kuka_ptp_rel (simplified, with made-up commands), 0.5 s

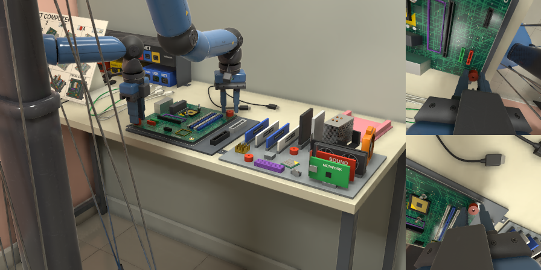R joints -8 16 65 0 -81 -31, 523 -155 865, 0 1 -100, 62 -78 0, 29. L joints -34 -11 96 0 -85 -48, 314 55 860, 0 0 -100, -99 -12 0, 24. Torso joints 845. Base. Camera -798 -1001 1489, 74 53 -42, 58 -82 -3

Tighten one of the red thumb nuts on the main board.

R: PTP_REL {A1 -0.03, A2 0.00, A3 0.05, A4 -0.16, A5 0.07, A6 -59.28}
L: PTP_REL {A1 -0.19, A2 0.01, A3 -0.02, A4 -0.11, A5 0.01, A6 -63.92}
L: GRIP(15.8)
